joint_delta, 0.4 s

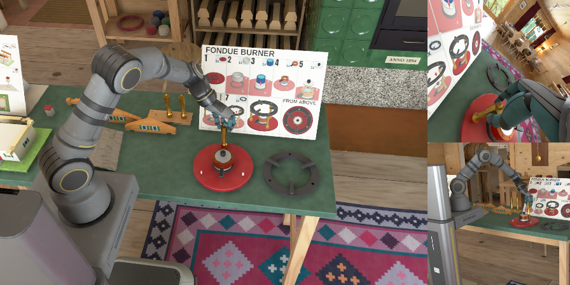R joints 45 38 18 96 120 -56 -63, 408 -319 109, 0 -1 -100, -33 -94 1, 13, tips 12 21 104, 13 55 105, 5 37 54. Torso joints 570. Base. Camera -402 -422 936, 66 12 -74, 14 -99 -3

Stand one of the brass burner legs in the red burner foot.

R582410506651347785309499t501499500i500497500m500499509 B500500500
